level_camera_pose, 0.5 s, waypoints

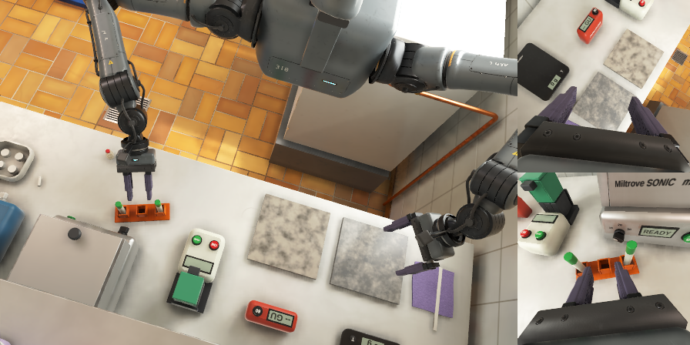R -196 1089 367, 6 68 -73, -100 0 -8, 40. L 433 920 198, -44 89 -11, -14 6 99, 94. Base. Camera 2036, 11 92 38, 99 -12 0
R451772342506568427400500492040 L608730299456589489486506599094 B500500500

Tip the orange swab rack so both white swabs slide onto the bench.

R452781334506567426400500492040
